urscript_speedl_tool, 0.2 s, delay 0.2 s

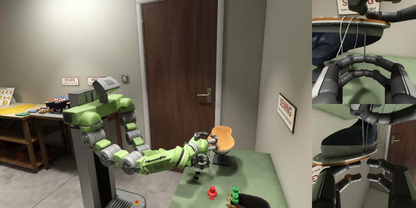R 257 420 908, 71 0 70, -70 0 71, 12, tips 18 -14 130, 18 14 131, -18 14 131, -18 -14 131. L 257 541 902, 98 0 -21, -21 0 -98, 0, tips 18 7 129, 18 -6 130, -18 -6 131, -18 6 130. Base. Camera 1444, -1 24 97, 100 5 0

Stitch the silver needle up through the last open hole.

speedl(in_tool([0.000, 0.000, 0.000, 0.00, 0.00, 0.00]), a=5) # right
rq_move(232) # right
set_thumb([0.000, 0.000, 0.000]) # right
set_index([0.000, 0.000, 0.000]) # right
set_middle([0.000, 0.000, 0.000]) # right
set_ring([0.000, 0.000, 0.000]) # right
speedl(in_tool([0.014, -0.004, 0.002, 0.00, -0.06, -0.03]), a=5) # left
rq_move(255) # left
set_thumb([0.000, 0.000, 0.000]) # left
set_index([0.000, 0.000, 0.000]) # left
set_middle([0.000, 0.000, 0.000]) # left
set_ring([0.000, 0.000, 0.000]) # left
set_base([0.000, 0.000, 0.00])
